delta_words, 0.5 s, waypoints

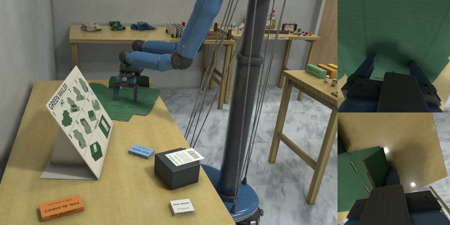R -143 659 1851, 0 100 0, 15 0 99, 0. L -182 657 1602, 0 100 0, 99 0 -16, 94. Base. Camera 671, 3 41 91, 100 -6 0

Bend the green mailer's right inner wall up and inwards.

R left 5 up 12 near 15 tipaway 0 open 1 L right 1 down 13 near 1 tipaway 0 open 1 B500500499
